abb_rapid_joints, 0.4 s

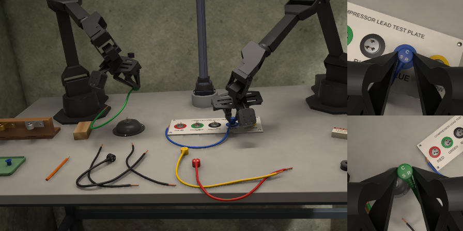R joints 38 -4 114 30 80 65, 229 -209 155, -41 30 -86, 57 82 2, 21. L joints 52 27 97 30 72 53, 231 99 28, -49 -14 -86, -26 97 -1, 21. Camera 1382 81 511, -92 -14 -37, -11 99 -9
T_ROB_R: MoveAbsJ [38.4,-4.1,113.8,29.8,80.3,65.4], vmax, fine, tool0;
T_ROB_R: g_MoveTo 21.1;
T_ROB_L: MoveAbsJ [51.6,26.6,97.1,29.8,71.7,53.2], vmax, fine, tool0;
T_ROB_L: g_MoveTo 21.1;

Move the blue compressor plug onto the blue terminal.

T_ROB_R: g_MoveTo 11.1;
T_ROB_L: MoveAbsJ [52.0,27.1,96.4,28.9,72.1,53.7], vmax, fine, tool0;
T_ROB_L: g_MoveTo 16.3;
